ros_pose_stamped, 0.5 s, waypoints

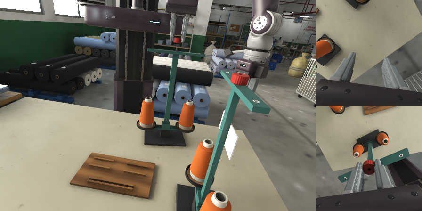R 322 135 426, 0 0 -100, -32 -95 -1, 26. L 435 356 269, 0 -1 -100, -40 92 -1, 60. Base. Camera 939 -12 460, -90 16 -42, 12 99 10
right_pose: {position: {x: 0.3215, y: 0.1355, z: 0.4262}, orientation: {x: -0.987, y: 0.161, z: -0.001, w: 0.002}}
right_gripper: {position: 0.0264}
left_pose: {position: {x: 0.4353, y: 0.3562, z: 0.2693}, orientation: {x: 0.205, y: -0.979, z: 0.004, w: 0.002}}
left_gripper: {position: 0.0597}
base: {forward: 0.0000, left: 0.0000, turn_left: 0.000}

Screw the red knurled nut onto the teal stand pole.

right_pose: {position: {x: 0.2968, y: 0.1438, z: 0.4216}, orientation: {x: -0.991, y: 0.135, z: -0.001, w: 0.002}}
right_gripper: {position: 0.0004}
left_pose: {position: {x: 0.4352, y: 0.3563, z: 0.2694}, orientation: {x: 0.205, y: -0.979, z: 0.004, w: 0.001}}
base: {forward: 0.0001, left: -0.0001, turn_left: 0.000}
